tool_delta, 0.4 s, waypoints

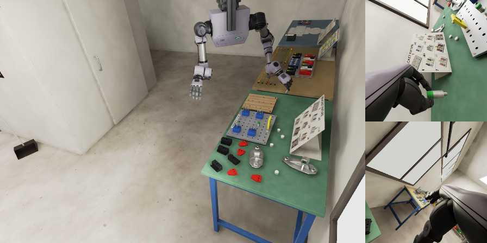R 8 747 1245, -17 84 -52, -4 -53 -85, 96, tips 15 -12 123, 26 105 124, 5 106 125, -16 106 122, -40 102 103. L 771 963 1595, 54 84 -5, -8 11 99, 5, tips 16 -32 124, 22 -59 126, 5 -45 63, -12 -43 56, -28 -40 51. Base. Camera 1152, -8 60 80, 99 13 0

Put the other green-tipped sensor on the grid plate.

R499500500 L501500500500500500495t501491498i499509497m500500501r500500500l500500500 B534403522
